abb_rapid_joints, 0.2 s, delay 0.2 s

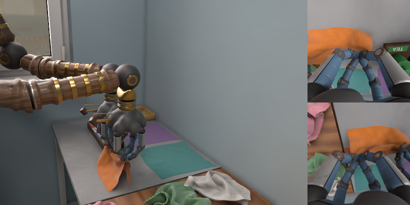R joints -7 -14 21 110 9 -96 -38, 427 -338 889, 3 7 -100, 89 45 6, 8, tips 0 -14 177, 13 -1 176, -1 13 176, -14 0 176. L joints -27 16 -26 75 10 -88 -12, 470 -184 861, -3 -5 -100, -44 90 -3, 8, tips 0 15 177, 13 1 177, -1 -13 177, -13 0 176. Torso joints 629. Base. Camera -47 -1023 1341, 63 72 -30, 76 -65 3
T_ROB_R: MoveAbsJ [-7.2,-14.0,20.6,110.1,9.0,-96.0,-38.4], vmax, fine, tool0;
T_ROB_R: g_MoveTo 7.8;
T_ROB_R: Set_thumb [0.0,-14.3,177.1];
T_ROB_R: Set_index [13.3,-0.7,176.1];
T_ROB_R: Set_middle [-0.7,13.1,176.5];
T_ROB_R: Set_ring [-13.5,0.3,176.0];
T_ROB_L: MoveAbsJ [-26.5,16.3,-26.1,75.0,10.3,-88.3,-12.1], vmax, fine, tool0;
T_ROB_L: g_MoveTo 8.0;
T_ROB_L: Set_thumb [0.0,15.1,177.1];
T_ROB_L: Set_index [13.4,0.8,176.9];
T_ROB_L: Set_middle [-0.8,-12.5,176.9];
T_ROB_L: Set_ring [-13.4,0.0,176.5];
Set_torso [628.6];
Set_base [0.0,0.0,0.0];

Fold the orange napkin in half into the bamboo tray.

T_ROB_R: MoveAbsJ [-7.2,-14.6,20.4,112.9,8.9,-96.9,-38.0], vmax, fine, tool0;
T_ROB_R: g_MoveTo 5.3;
T_ROB_R: Set_thumb [0.0,-14.2,176.7];
T_ROB_R: Set_index [11.7,-0.4,175.2];
T_ROB_R: Set_middle [-0.2,12.1,176.0];
T_ROB_R: Set_ring [-11.6,0.0,175.0];
T_ROB_L: MoveAbsJ [-25.8,15.7,-25.8,78.7,9.8,-90.6,-12.2], vmax, fine, tool0;
T_ROB_L: g_MoveTo 4.3;
T_ROB_L: Set_thumb [0.0,14.8,176.9];
T_ROB_L: Set_index [9.7,-0.3,175.0];
T_ROB_L: Set_middle [0.5,-10.4,175.7];
T_ROB_L: Set_ring [-10.4,0.0,175.4];
Set_base [-0.1,0.0,0.0];
